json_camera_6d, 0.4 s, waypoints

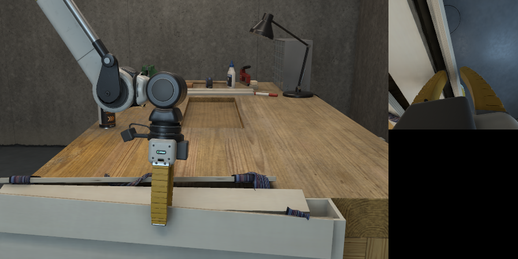R -67 180 829, -5 99 11, -8 10 -99, 35. Camera 478, 0 -97 -24
{"arm": {"position": [-0.067, 0.180, 0.829], "rotation": [0.996, 0.060, -0.070, -0.076, 0.104, -0.992], "gripper": 0.035}}

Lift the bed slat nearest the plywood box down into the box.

{"arm": {"position": [-0.067, 0.180, 0.829], "rotation": [0.996, 0.058, -0.070, -0.075, 0.103, -0.992], "gripper": 0.002}}
